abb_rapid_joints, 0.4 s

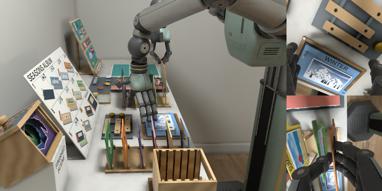R joints 125 25 -111 117 -70 29 3, 433 -90 184, -7 1 -100, -100 4 7, 0, tips 0 -8 144, 23 5 147, 0 6 146, -23 6 146. L joints 113 31 -125 97 -65 16 -92, 556 208 69, 0 0 -100, 41 -91 -1, 126, tips 0 75 145, 23 -74 147, 0 -74 147, -23 -74 147. Torso joints 724. Base. Camera 628 1123 471, -9 -93 -35, -100 9 1
T_ROB_R: MoveAbsJ [124.5,25.2,-111.3,117.1,-70.2,29.0,2.8], vmax, fine, tool0;
T_ROB_R: g_MoveTo 0.0;
T_ROB_R: Set_thumb [0.0,-8.3,144.4];
T_ROB_R: Set_index [23.0,5.4,146.5];
T_ROB_R: Set_middle [0.0,5.7,146.1];
T_ROB_R: Set_ring [-23.0,5.8,146.2];
T_ROB_L: MoveAbsJ [112.5,31.4,-125.4,97.2,-64.9,16.0,-92.3], vmax, fine, tool0;
T_ROB_L: g_MoveTo 126.1;
T_ROB_L: Set_thumb [0.0,75.2,144.6];
T_ROB_L: Set_index [23.0,-73.6,146.6];
T_ROB_L: Set_middle [0.0,-73.5,146.7];
T_ROB_L: Set_ring [-23.0,-73.6,146.8];
Set_torso [723.8];
Set_base [0.0,0.0,0.0];

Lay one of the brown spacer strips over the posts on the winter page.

T_ROB_R: MoveAbsJ [135.8,24.0,-112.4,114.0,-71.0,40.6,0.2], vmax, fine, tool0;
T_ROB_R: Set_thumb [0.0,20.6,124.3];
T_ROB_R: Set_index [23.0,-13.3,137.6];
T_ROB_R: Set_middle [0.0,-10.6,137.6];
T_ROB_R: Set_ring [-23.0,-12.0,137.6];
T_ROB_L: MoveAbsJ [111.2,26.4,-126.1,88.6,-64.5,19.1,-119.7], vmax, fine, tool0;
T_ROB_L: Set_thumb [0.0,75.3,144.5];
T_ROB_L: Set_index [23.0,-72.8,146.8];
T_ROB_L: Set_middle [0.0,-72.7,146.9];
T_ROB_L: Set_ring [-23.0,-72.8,147.0];
Set_torso [722.8];
